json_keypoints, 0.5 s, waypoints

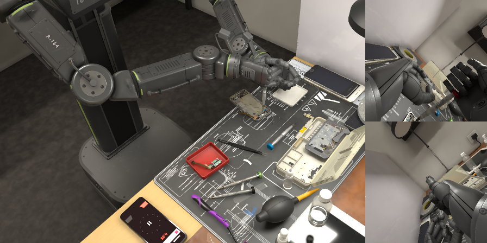R 564 206 159, 40 92 -4, 92 -40 2, 0, tips 46 84 65, 19 39 47, 4 38 45, -11 35 39, -24 36 53. L 569 190 86, 64 -77 0, -77 -64 0, 12, tips 14 -22 90, 14 -57 92, 5 -36 62, -9 -34 56, -19 -34 49. Base. Camera 937 -415 763, -53 39 -75, 69 72 -11
{"right": {"points": [515.8, 96.7, 163.5, 554.9, 210.5, 158.8, 573.2, 202.5, 159.1], "thumb": [45.6, 84.2, 65.2], "index": [19.3, 39.1, 47.3], "middle": [4.0, 37.6, 44.8], "ring": [-10.9, 35.3, 39.2], "little": [-23.9, 36.5, 53.1]}, "left": {"points": [491.9, 282.0, 86.5, 556.7, 179.7, 86.5, 581.0, 200.1, 86.5], "thumb": [14.4, -22.2, 90.1], "index": [14.3, -56.8, 91.6], "middle": [5.4, -36.1, 62.2], "ring": [-8.5, -33.8, 55.6], "little": [-18.6, -33.7, 49.1]}, "base": [0.0, 0.0, 0.000]}

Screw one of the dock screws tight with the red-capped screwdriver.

{"right": {"points": [516.0, 96.4, 163.5, 555.1, 210.2, 158.8, 573.4, 202.1, 159.1], "thumb": [45.7, 84.3, 65.2], "index": [19.9, 41.1, 47.2], "middle": [4.0, 39.7, 44.4], "ring": [-11.0, 36.6, 38.6], "little": [-24.1, 37.5, 52.8]}, "left": {"points": [446.6, 231.3, 87.6, 529.6, 143.3, 87.2, 549.8, 168.1, 87.1], "thumb": [14.5, -21.4, 90.6], "index": [14.9, -56.8, 91.4], "middle": [5.4, -36.1, 62.3], "little": [-18.4, -33.8, 48.6]}, "base": [0.1, 0.0, 0.000]}
